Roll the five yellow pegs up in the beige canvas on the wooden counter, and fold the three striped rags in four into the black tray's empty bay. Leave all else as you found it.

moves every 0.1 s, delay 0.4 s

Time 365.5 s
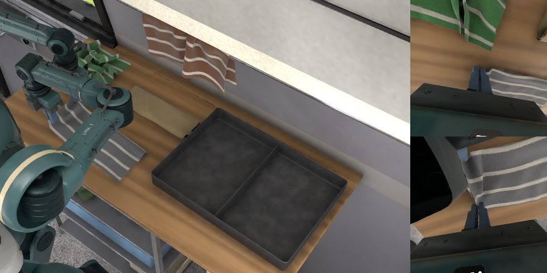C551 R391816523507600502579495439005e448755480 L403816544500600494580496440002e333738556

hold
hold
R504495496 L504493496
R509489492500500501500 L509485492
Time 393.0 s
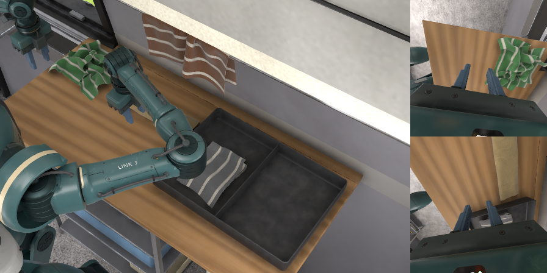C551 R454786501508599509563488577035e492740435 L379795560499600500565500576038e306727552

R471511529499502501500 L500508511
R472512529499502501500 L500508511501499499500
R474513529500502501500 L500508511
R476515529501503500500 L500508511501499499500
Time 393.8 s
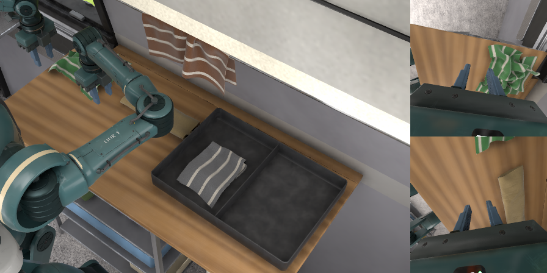C551 R430794525504600504567495574035e472744466 L379801569500600501563499578038e308729553

R486516525501502500500 L501508508
R488515523500502500500 L500508507
R490514521 L500507506
R491512518501501500500 L501506505501499499500
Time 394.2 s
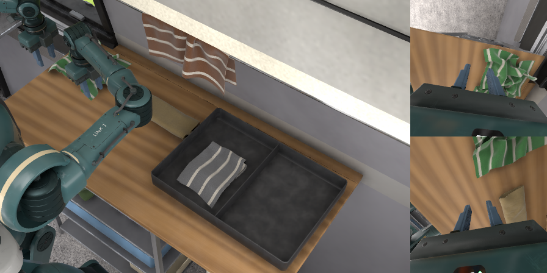C551 R421802539504600503571495571034e459748476 L379805574501600502562498579038e309730553

R493510514501501500500 L501505504
R496505508 L500503502
hold
hold
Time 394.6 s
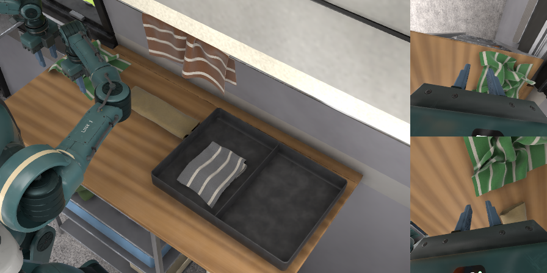C551 R414809550504600503573495569032e446751482 L379809577502600502561497579038e310732554

hold
L499500501500497500500
R501501501500501500500 L499501503500494500497
L499502504500491500500
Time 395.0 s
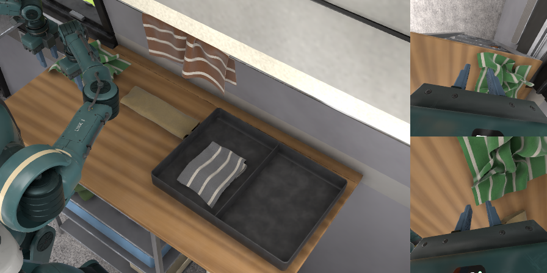C551 R412812554504600503573495568032e440752484 L379810578502600503561496579038e310733554

R500502501 L499502504500489500500
R500504501 L499504504500488500500
R500505501 L499506504500487500497
R500506501 L499508503500487500500
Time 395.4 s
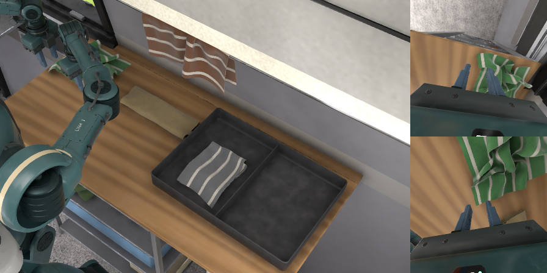C551 R412812554504600504573495568032e440752484 L379810579502600503558496581037e310733554

R500507501 L499509502501487500500
R500509500 L500511501501489500500
R500511500 L500514501500492500500e505501501
R500515500e496504502 L500519501
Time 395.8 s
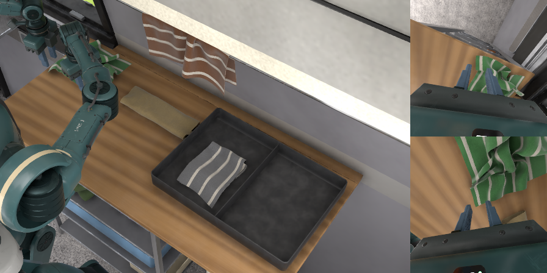C551 R413813555504600504574495567032e439753484 L379812580502600504544496590032e311734554

R500516500 L500520500
R500510500 L499514499500500500500
hold
hold
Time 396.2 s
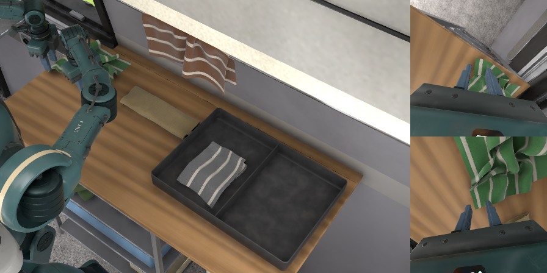C551 R413817555504600504574495567032e438755484 L378817581501600504526496596032e312735555

hold
R501501500 L501501501
R501502500 L501502501
R500503500 L500503500
